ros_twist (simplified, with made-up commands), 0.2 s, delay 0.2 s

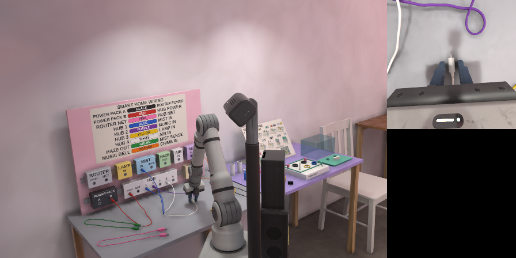R 336 -401 777, 20 -27 -94, -80 -60 0, 26. Base. Camera -231 1455 1691, 27 -93 -25, -96 -26 -6

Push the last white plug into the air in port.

twist: {linear: {x: 0.000, y: 0.000, z: 0.000}, angular: {x: 0.00, y: 0.00, z: 0.00}}
gripper: {position: 0.000}
cmd_vel: {linear: {x: 0.000, y: 0.000}, angular: {z: 0.00}}
